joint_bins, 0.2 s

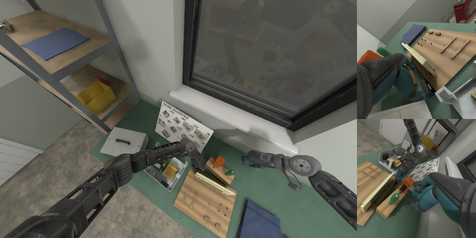R joints 14 76 -35 110 101 -51 -56, 417 -319 293, 0 0 -100, 34 94 0, 17, tips 15 31 125, 24 62 126, 6 63 125, -10 40 66. L joints 39 8 -74 64 79 -58 -83, 398 -82 100, 6 -3 -100, 51 86 0, 46, tips 15 -5 124, 15 -88 125, 7 -43 74, -10 -40 66. Torso joints 597. Base. Head 11 59. Camera 227 13 946, 51 10 -86, 20 -98 0

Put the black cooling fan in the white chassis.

128 128 128 128 128 128 128 44 128 128 128 128 128 128 128 128 128 128 128 128 126 123 129 117 129 130 120 121 128 128 128 128 128 128 128 128 128 128 128 128 128 128 128 128 128 128
